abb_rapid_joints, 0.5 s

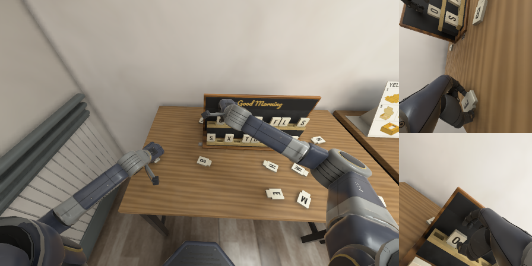R joints 28 70 -80 87 18 -64 64, 657 -80 974, 40 3 -92, 92 1 40, 41, tips 15 23 124, 23 78 125, 5 80 125, -10 40 66, -21 39 60. L joints 74 48 -103 105 16 -53 -2, 511 251 814, 33 42 -85, -79 62 0, 22, tips 14 -20 124, 15 -72 125, 7 -43 69, -10 -40 61, -21 -40 55. Torso joints 555. Base. Camera 114 4 1417, 69 3 -72, 4 -100 0
T_ROB_R: MoveAbsJ [27.9,70.1,-80.3,87.1,17.9,-64.0,64.3], vmax, fine, tool0;
T_ROB_R: g_MoveTo 41.3;
T_ROB_R: Set_thumb [15.2,22.9,123.9];
T_ROB_R: Set_index [22.9,78.3,125.4];
T_ROB_R: Set_middle [5.1,80.1,125.2];
T_ROB_R: Set_ring [-9.8,40.1,66.2];
T_ROB_R: Set_little [-21.4,39.3,59.8];
T_ROB_L: MoveAbsJ [73.6,48.5,-102.9,105.3,16.0,-52.6,-2.1], vmax, fine, tool0;
T_ROB_L: g_MoveTo 22.1;
T_ROB_L: Set_thumb [14.1,-20.5,124.2];
T_ROB_L: Set_index [14.8,-72.0,125.1];
T_ROB_L: Set_middle [6.7,-43.2,69.2];
T_ROB_L: Set_ring [-9.5,-40.2,61.2];
T_ROB_L: Set_little [-20.6,-39.6,55.1];
Set_torso [555.2];
Set_base [0.0,0.0,0.0];

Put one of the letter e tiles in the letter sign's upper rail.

T_ROB_R: MoveAbsJ [25.2,71.0,-77.4,90.0,29.2,-71.1,62.5], vmax, fine, tool0;
T_ROB_R: g_MoveTo 41.7;
T_ROB_R: Set_thumb [15.5,18.9,124.6];
T_ROB_R: Set_index [23.3,76.1,125.1];
T_ROB_R: Set_middle [6.4,75.8,125.4];
T_ROB_R: Set_little [-21.3,39.5,59.3];
T_ROB_L: MoveAbsJ [70.4,51.6,-100.2,110.3,17.8,-57.6,-3.3], vmax, fine, tool0;
T_ROB_L: g_MoveTo 7.5;
T_ROB_L: Set_thumb [14.7,-27.4,123.3];
T_ROB_L: Set_index [15.9,-64.0,124.2];
T_ROB_L: Set_middle [6.7,-43.2,64.3];
T_ROB_L: Set_ring [-10.4,-41.1,57.4];
T_ROB_L: Set_little [-21.0,-40.5,51.9];
Set_base [0.0,0.1,0.0];
